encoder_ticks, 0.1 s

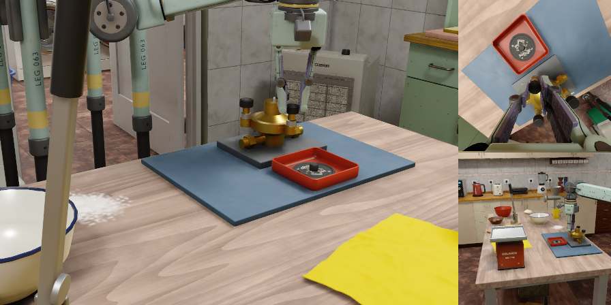R joints -57 103 78 99 76 100 -3, 723 49 112, 0 0 -100, -66 -75 0, 21. Torso joints 501. Camera 1341 -631 371, -70 61 -36, 65 76 2
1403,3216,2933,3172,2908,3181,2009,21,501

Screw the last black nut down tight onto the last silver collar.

1400,3234,2949,3171,2891,3166,1807,36,501
